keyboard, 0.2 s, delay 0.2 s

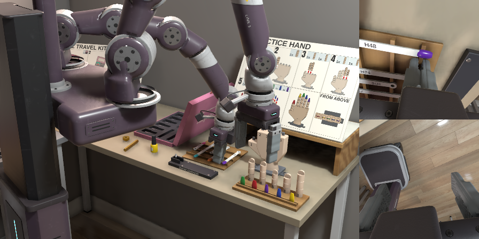R 182 482 1017, 0 100 0, 61 0 -80, 94. L 125 691 1389, -12 99 8, -58 0 -81, 5. Base. Camera 1494, 0 37 93, 100 1 0

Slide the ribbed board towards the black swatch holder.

L> d5 s9 q1 x5
